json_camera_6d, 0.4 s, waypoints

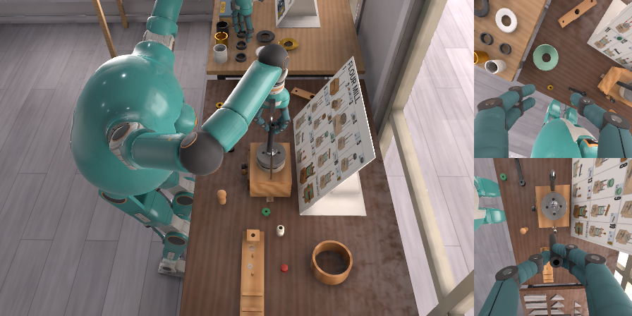R 96 -88 1164, 4 63 77, 100 0 -5, 4, tips 0 -11 144, 12 7 144, -12 13 146. L 24 -443 1462, 4 62 78, 40 71 -58, 54, tips 0 36 145, 12 -35 146, -12 -35 147. Base. Camera 1221, -3 -62 -79
{"right": {"position": [0.096, -0.088, 1.164], "rotation": [0.031, -0.775, 0.631, 0.999, -0.001, -0.050], "gripper": 0.004, "thumb": [0.000, -0.011, 0.144], "index": [0.012, 0.007, 0.144], "middle": [-0.012, 0.013, 0.146]}, "left": {"position": [0.024, -0.443, 1.462], "rotation": [0.915, -0.336, 0.223, 0.401, 0.707, -0.583], "gripper": 0.054, "thumb": [0.000, 0.036, 0.145], "index": [0.012, -0.035, 0.146], "middle": [-0.012, -0.035, 0.147]}, "base": [0.000, 0.000, 0.000]}

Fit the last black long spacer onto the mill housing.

{"right": {"position": [0.104, -0.030, 1.254], "rotation": [0.031, -0.773, 0.634, 0.996, -0.033, -0.089], "gripper": 0.000, "thumb": [0.000, 0.008, 0.134], "index": [0.012, -0.004, 0.139], "middle": [-0.012, -0.005, 0.138]}, "left": {"position": [0.024, -0.443, 1.462], "rotation": [0.915, -0.336, 0.223, 0.401, 0.706, -0.583], "gripper": 0.054, "thumb": [0.000, 0.037, 0.146], "index": [0.012, -0.035, 0.146], "middle": [-0.012, -0.035, 0.147]}, "base": [0.000, 0.000, 0.000]}
